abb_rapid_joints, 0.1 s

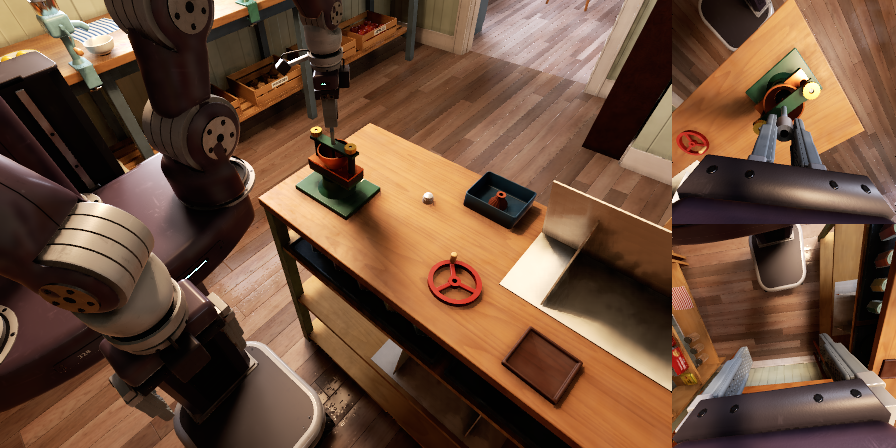R joints -38 -4 33 114 0 37 38, 285 -9 265, 0 0 -100, 0 100 0, 94. L joints 98 9 32 106 0 33 -59, 12 521 226, 0 1 -100, -63 78 1, 23. Torso joints 858. Base. Camera 535 -3 693, -48 46 -75, 75 66 -7
T_ROB_R: MoveAbsJ [-38.3,-4.0,32.7,113.9,0.0,37.5,38.3], vmax, fine, tool0;
T_ROB_R: g_MoveTo 94.0;
T_ROB_L: MoveAbsJ [98.2,8.8,31.7,105.8,0.0,33.2,-59.3], vmax, fine, tool0;
T_ROB_L: g_MoveTo 22.9;
Set_torso [858.3];
Set_base [0.0,0.0,0.0];

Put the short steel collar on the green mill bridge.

T_ROB_L: MoveAbsJ [98.1,9.4,32.1,105.7,-0.7,32.4,-58.1], vmax, fine, tool0;
T_ROB_L: g_MoveTo 0.0;
Set_base [0.2,0.1,0.0];
